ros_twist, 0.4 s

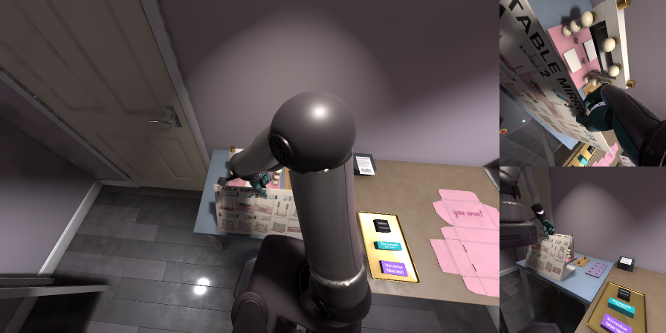R 310 235 254, -25 -60 -76, 81 30 -50, 0, tips 14 41 124, 21 54 125, 7 52 125, -10 43 56, -22 42 51. Base. Camera 6 181 946, 49 19 -85, 36 -93 0

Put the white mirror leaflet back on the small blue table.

twist: {linear: {x: 0.032, y: 0.009, z: -0.014}, angular: {x: 0.00, y: 0.00, z: 0.00}}
gripper: {position: 0.000}
thumb: {thumb_x: -0.004, thumb_y: -0.002, thumb_z: 0.000}
index: {index_x: 0.000, index_y: 0.000, index_z: 0.000}
middle: {middle_x: 0.000, middle_y: 0.000, middle_z: 0.000}
ring: {ring_x: 0.000, ring_y: 0.000, ring_z: 0.000}
little: {little_x: 0.000, little_y: 0.000, little_z: 0.000}
cmd_vel: {linear: {x: 0.000, y: 0.000}, angular: {z: 0.000}}
